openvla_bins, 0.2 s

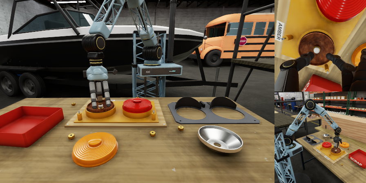R -199 39 722, 1 95 30, 33 28 -90, 38, tips 0 -32 175, 30 125 157, 0 30 178, -30 125 157. Base. Camera 341, -1 -95 -31

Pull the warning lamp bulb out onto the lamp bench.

127 131 136 128 128 128 64 128 128 128 128 128 128 128 128 128 128 128 128 128 128 128
